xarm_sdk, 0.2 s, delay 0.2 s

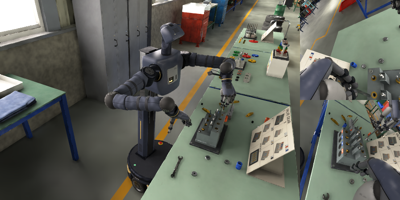R 420 -370 1089, 0 1 -100, 21 98 1, 96, tips 15 -12 123, 21 106 124, 4 106 125, -13 107 122, -28 104 102. L 529 -40 1127, -1 0 -100, -70 72 0, 0, tips 15 -39 124, 24 -53 126, 7 -55 125, -10 -40 64, -21 -39 58. Base. Camera 883 -1178 1823, -54 66 -53, 76 65 3
right.set_servo_cartesian([420.4, -370.1, 1089.1, 179.7, 0.0, 167.9])
right.set_gripper_position(850)
right.move_thumb(15.0, -12.1, 123.1)
right.move_index(21.1, 105.7, 124.2)
right.move_middle(4.0, 106.3, 125.3)
right.move_ring(-12.5, 106.7, 121.6)
right.move_little(-28.1, 104.4, 102.2)
left.set_servo_cartesian([528.6, -40.2, 1127.4, 179.8, -0.3, -136.0])
left.set_gripper_position(0)
left.move_thumb(14.8, -38.9, 124.3)
left.move_index(23.8, -52.6, 125.7)
left.move_middle(6.6, -54.8, 125.0)
left.move_ring(-9.8, -40.4, 64.1)
left.move_little(-21.2, -39.3, 57.9)
base.move(0.0, 0.0, 0.0)

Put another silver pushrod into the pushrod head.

right.set_servo_cartesian([420.1, -369.7, 1089.2, 179.7, 0.0, 167.8])
right.move_thumb(14.9, -12.0, 123.1)
left.set_servo_cartesian([529.4, -48.9, 1109.8, 180.2, -0.3, -136.9])
left.move_thumb(15.7, -41.3, 123.8)
left.move_index(23.3, -50.4, 125.2)
left.move_middle(6.5, -54.1, 124.7)
left.move_ring(-9.9, -40.5, 63.9)
left.move_little(-20.9, -39.3, 58.3)
